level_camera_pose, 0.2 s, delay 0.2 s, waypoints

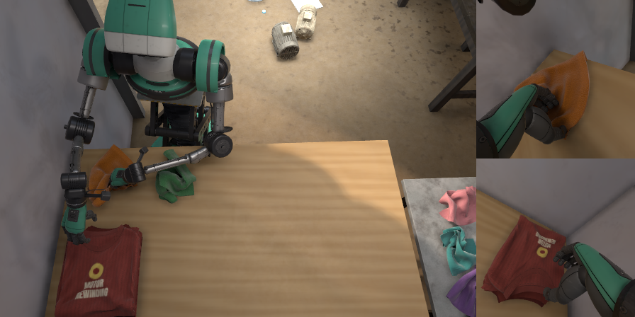R -508 1174 246, 0 100 -2, -23 -2 -97, 57, tips 15 11 124, 21 83 126, 4 83 125, -13 83 122, -27 86 110. L -467 1359 490, -1 100 0, 97 1 -24, 45, tips 15 -17 124, 21 -77 125, 4 -78 125, -13 -76 122, -28 -76 109. Base. Camera 2176, 0 92 40, 100 0 0
R373793311500600498477498403057t500500500i500500500m500500500r500500500l500500500 L383840373499600500597501476045t500500500i500500500m500500500r500500500l500500500 B500500500

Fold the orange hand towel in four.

R373794311500600500477500403057i500499500l500499500 L384841373500600500597500476009t501477496i500514498m500509498r500509500l500507500
